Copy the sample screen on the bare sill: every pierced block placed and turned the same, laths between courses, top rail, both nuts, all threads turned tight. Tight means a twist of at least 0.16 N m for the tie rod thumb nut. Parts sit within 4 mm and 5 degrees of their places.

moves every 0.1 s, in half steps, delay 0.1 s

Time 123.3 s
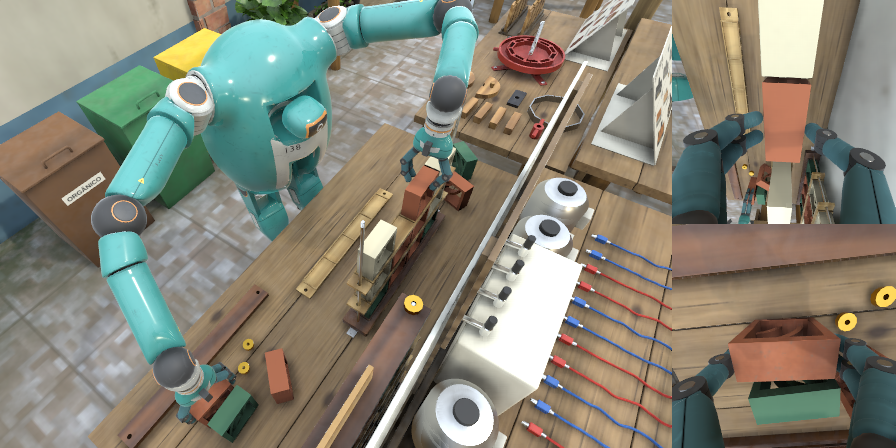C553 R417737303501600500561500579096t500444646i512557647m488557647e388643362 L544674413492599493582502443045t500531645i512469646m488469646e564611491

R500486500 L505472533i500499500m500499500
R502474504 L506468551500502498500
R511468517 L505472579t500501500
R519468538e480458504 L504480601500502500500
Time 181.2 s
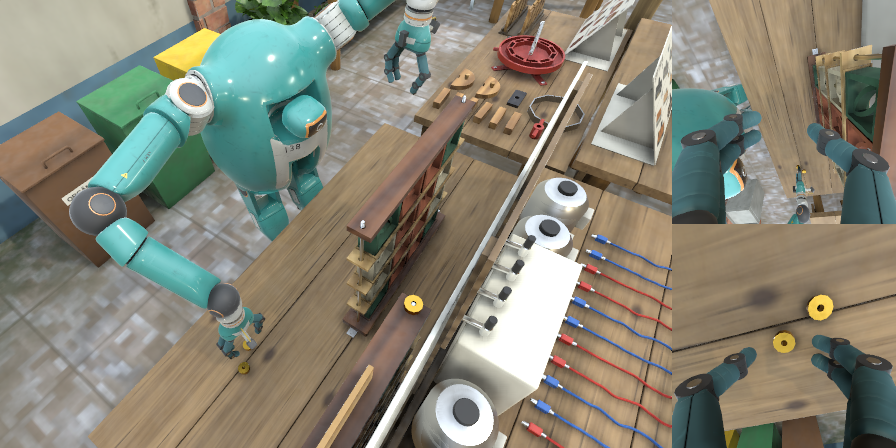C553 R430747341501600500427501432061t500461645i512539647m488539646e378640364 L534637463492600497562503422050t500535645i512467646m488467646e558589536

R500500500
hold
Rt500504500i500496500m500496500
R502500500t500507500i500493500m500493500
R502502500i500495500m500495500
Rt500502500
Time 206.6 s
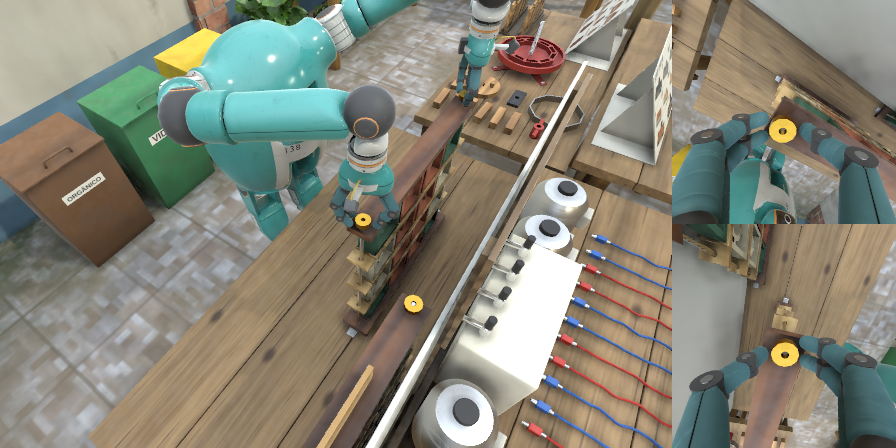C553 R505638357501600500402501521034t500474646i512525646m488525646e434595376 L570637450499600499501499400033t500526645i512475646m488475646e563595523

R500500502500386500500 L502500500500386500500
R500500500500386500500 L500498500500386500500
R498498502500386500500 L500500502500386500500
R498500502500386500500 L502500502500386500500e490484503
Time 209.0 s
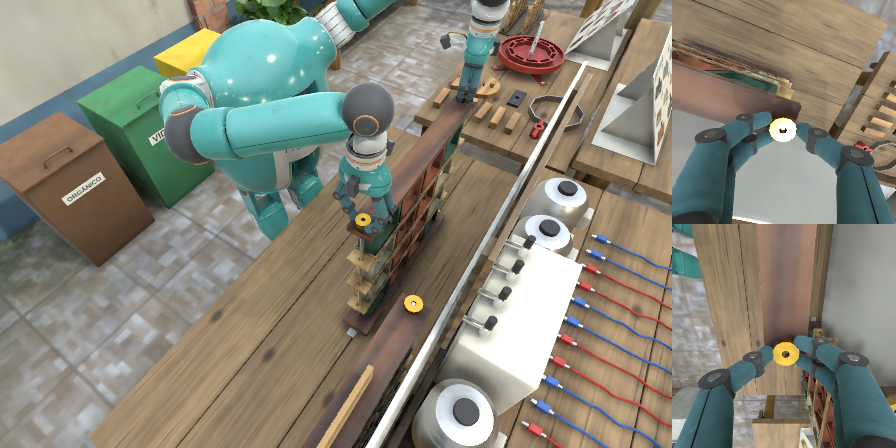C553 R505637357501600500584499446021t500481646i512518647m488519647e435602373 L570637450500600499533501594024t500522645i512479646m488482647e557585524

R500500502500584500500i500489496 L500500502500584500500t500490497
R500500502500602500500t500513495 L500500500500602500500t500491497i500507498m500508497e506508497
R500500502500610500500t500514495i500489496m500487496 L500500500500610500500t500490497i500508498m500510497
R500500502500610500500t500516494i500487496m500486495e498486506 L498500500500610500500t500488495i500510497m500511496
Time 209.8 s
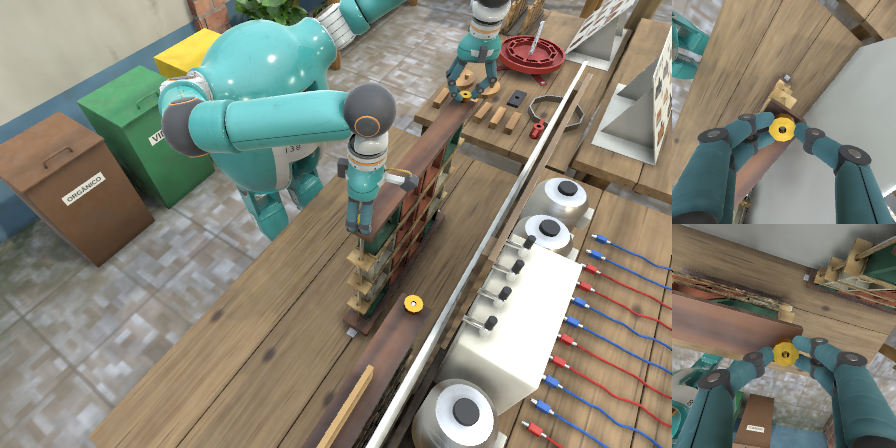C553 R505638357501600500462500407019t500482645i512517646m488517646e434599374 L570637450500600500599500484019t500518645i512482646m488483646e560590524

R500500500498612500500 L498500500500610500500t500486495i500510497m500512496e506510499
R500500500500612500500 L500500500500612500500t500485493i500511496m500513495
R500500500500610498500t500515494i500487495m500486495e499486506 L500500502500612500500t500487495i500509497m500511496
R500500500500612500500t500517493i500486495 L500500502500612500500t500486494i500510496m500512495
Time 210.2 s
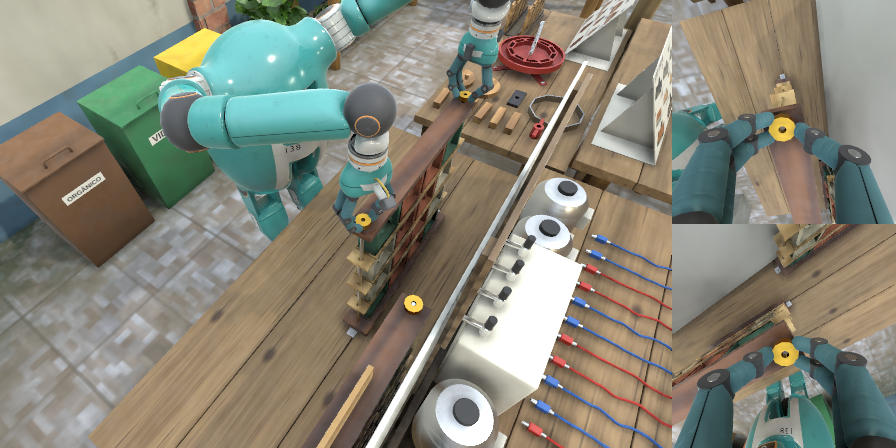C553 R505638357501600499406501465019t500481645i512517646m488517646e434597375 L570637449500600500556500417019t500518645i512482646m488483646e562593523

R500500500500612500500t500514495i500488496m500488496 L500500502500610500500t500484493i500512496m500514495e504508500
R500500500500612500500t500513496i500490497m500489497 L500500502500612500500t500481492i500514495m500515494
R500500500500610500500t500514495i500489496m500488496 L500500500500612500500t500480491m500516494
R500500500500612500500t500512496i500491497m500490497 L500500500500612500500
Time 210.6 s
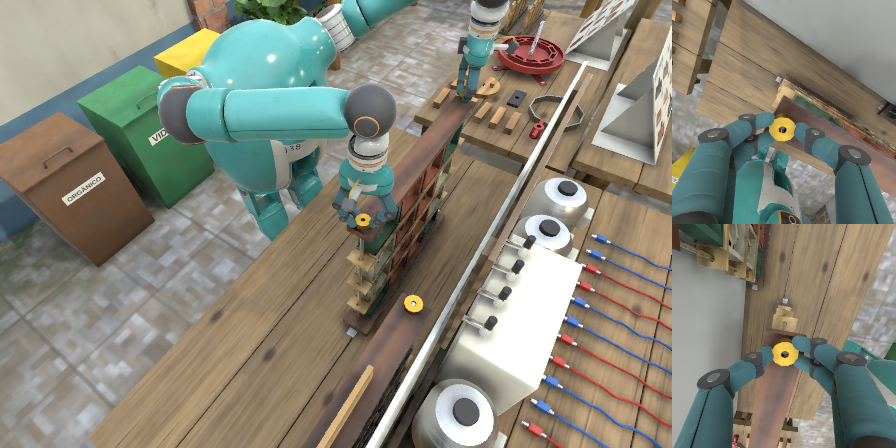C553 R505638356501600500411501545019t500481645i512517646m488517647e434594377 L570637450500600500477500403019t500518645i512482646m488483646e563595523

R500500500498612500500i500492497m500491497 L500500502500612500500e504506498
R500500500498612500500i500491497e497482510 L500500502500612500500
R500500500500610500500t500511496i500492497 L500500502500610500500
R500500500500612500500t500513495i500491497m500490497 L502500500500610500500
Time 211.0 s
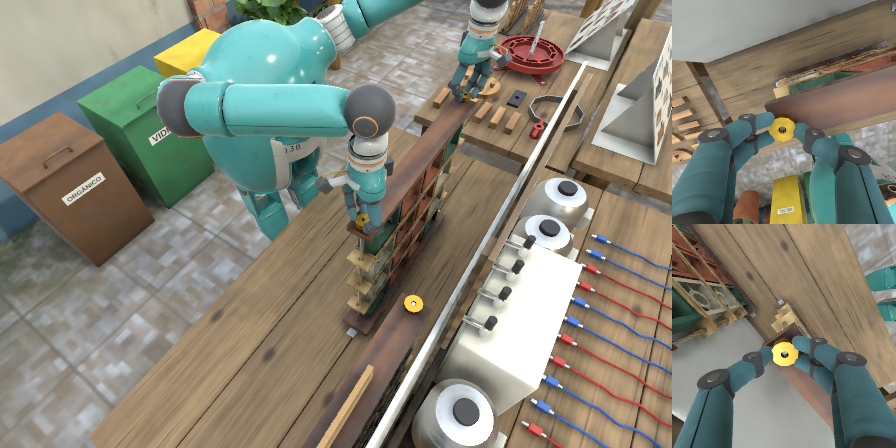C553 R505638356501600499472501596019t500481645i512517646m488517647e434592378 L569637450500600500413500451018t500518644i512482646m488483646e564597523

R500500500500612500500t500514494i500490496m500489496 L502500500500612500500t500483493i500512496m500514495
R500500500500610500500t500512495i500491497m500490497 L502500500500612502500t500486495i500510497m500512496
R500500500500610500500t500511496i500492497m500491497 L502500500500612502500t500484493i500511496m500513495e504508498
R500500502500612500500e499480516 L500500500500612500500t500481492i500513495m500515494
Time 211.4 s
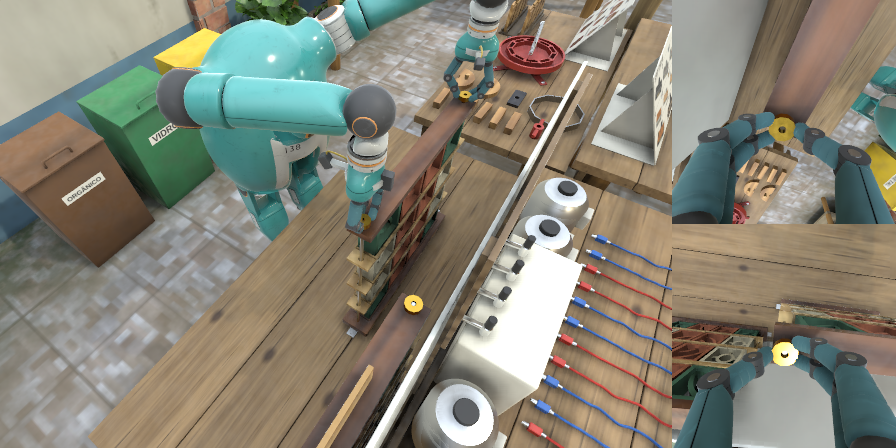C553 R505638356501600500542500591019t500481645i512517646m488517647e434589380 L569637450500600499402500521018t500518644i512482646m488483646e566601523

R498500502500612500500t500513495i500491497m500490496 L500500500500612500500t500480491i500514495m500516494
R500500502498604500500 L500500500500604500500t500483493i500512496m500514495
R500500502500566500500t500515495i500490497m500489496 L500500500500564500500t500486494i500510497m500512496
Rt500512496i500492497m500491497 L500500500500526500500t500487495i500509497m500511496
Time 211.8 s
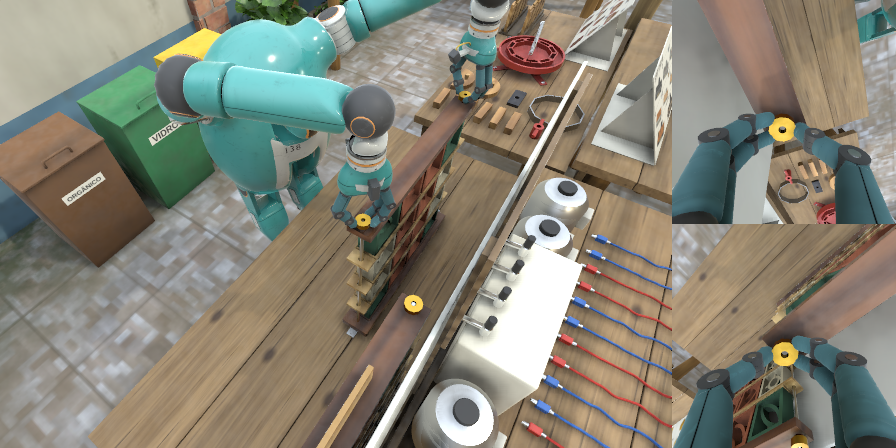C553 R505638357501600500597499523019t500480645i512517646m488517646e435585383 L570638450500600499456500590018t500518645i512482646m488483646e567603522

R498500500500504500500t500513495i500491497m500490497
Rt500512496
Rt500509497i500493498m500493498 Lt500490496i500507498m500508497
R500500500500498500500t500503499i500498499m500497499 L498500500500498500500t500497499i500502499m500503499
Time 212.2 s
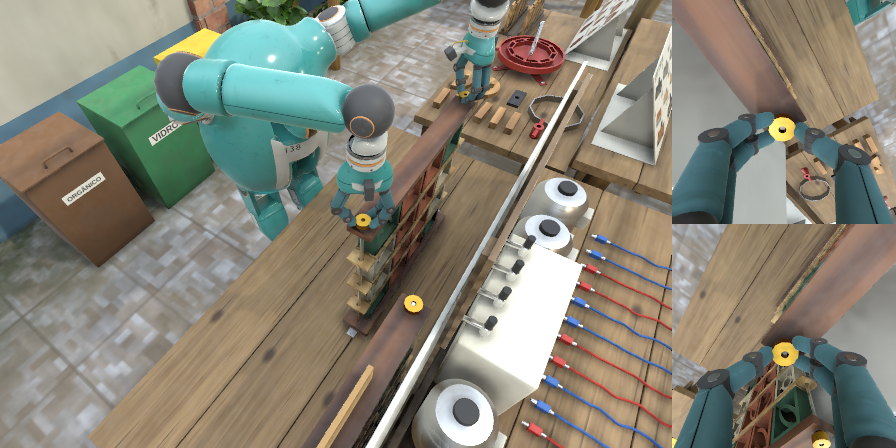C553 R505638357501600500599499512019t500481645i512517646m488517647e434585383 L570638450500600499466501594019t500518645i512482646m488483646e567603522

Rt500499500i500501500m500501500 Lt500501500i500499500m500499500
R500500500500498500500t500498500i500502500m500502500 L500500500500496500500t500502500i500498500m500498500
R500500500500494500500t500497500i500503500m500503500 L500500500500494500500t500503500i500497500m500497500
R500500500500482500500t500496500i500504500m500504500 L498500500500482500500t500504500i500496500m500496500
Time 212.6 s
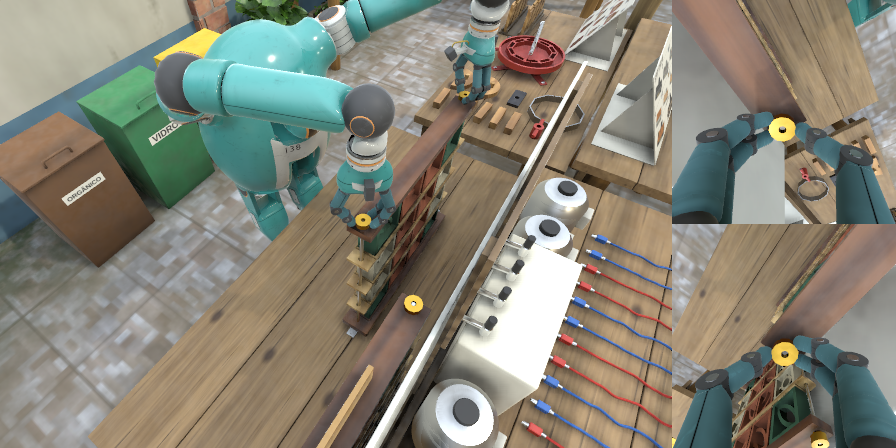C553 R505638357501600500599499513023t500479646i512518647m488519647e435585383 L570637450500600499465501594022t500520645i512480646m488481646e567603522

R500500500500464500500t500495500i500507500m500506500 L498500500500464500500i500496500m500496500
R500500500500432500500t500497500i500505500 L500500500500432500500i500498500e496490502
R500500498500402500500 L500500500500402500500m500497500
R500500498500388500500m500501500 L500498498500388500500t500502500i500499500
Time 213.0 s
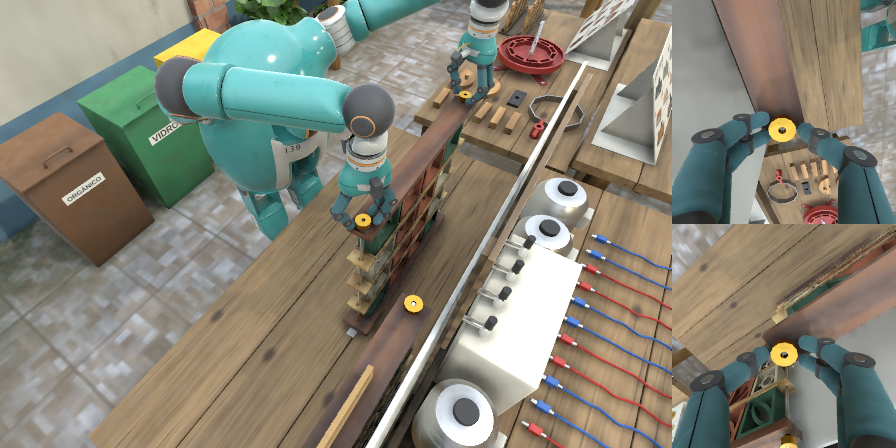C553 R505638357501600500591499541033t500474646i512524647m488524647e434586382 L570638450500600499440500580030t500524645i512476646m488477646e566602522

R500500498500386500500 L500500498500386500500e494486501
R500500498500388500500 L498500498500386500500
R500500500500388500500 L498500500500386500500
R502500500500388500500 L500500500500388500500
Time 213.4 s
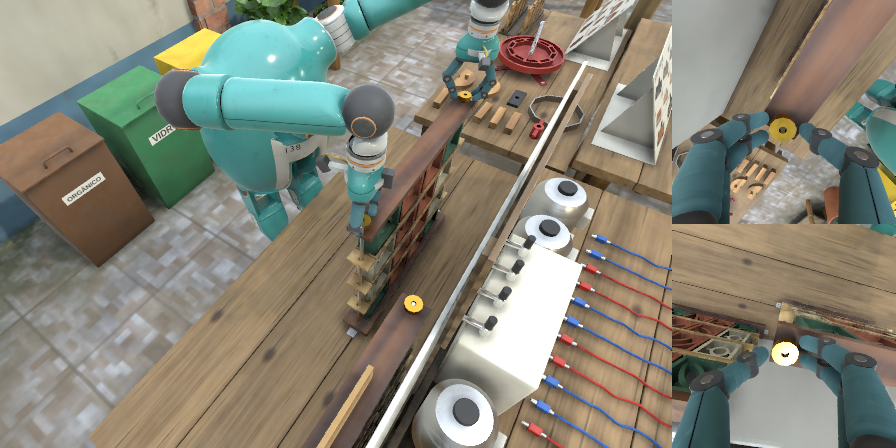C553 R505638356501600500521500598034t500474646i512525647m488525647e434590379 L569637450500600499400500498033t500526645i512475646m488475646e565599523

R502500500500388502500 L502500498500388500500e492484501
R502500500500386502500 L502500498500386500500
R502500502500386500500 L500500498500386500500
R502502502500386500500 L500502500500386500500
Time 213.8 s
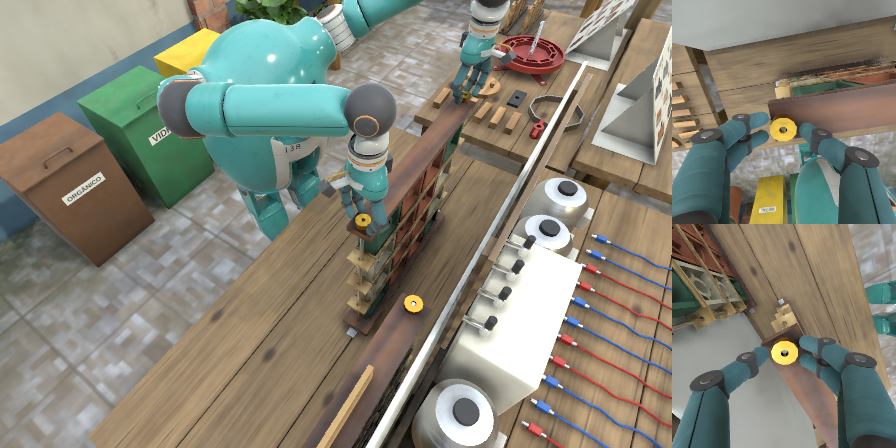C553 R505637356501600500451501587034t500474646i512525647m488525647e434593378 L570637450500600499427499432033t500526645i512475646m488475646e564597523

R502500500500386500500 L500500500500386500500e492484501
R500500502500388500500 L502498500500386500500
R500500502500388500500e498506496 L502498500500386500500
R500500502500386500500 L502500500500388500500
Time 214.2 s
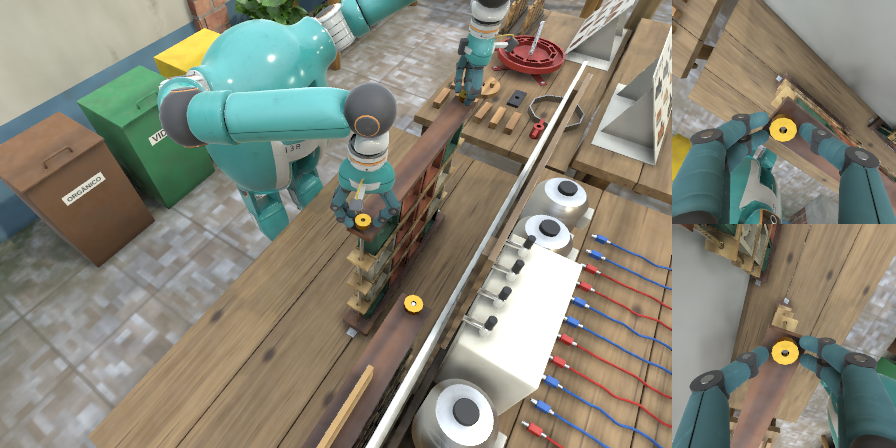C553 R505638357501600499401501511034t500474646i512525647m488525647e434596376 L570637450500600499513499401033t500526645i512475646m488475646e562594523

R500500500500386500500 L502500500500386500500
R500500500500388500500 L500500500500386500500e490482501
R498500502500386500500 L500500500502386500500
R498500502500386500500 L500500502502386500500
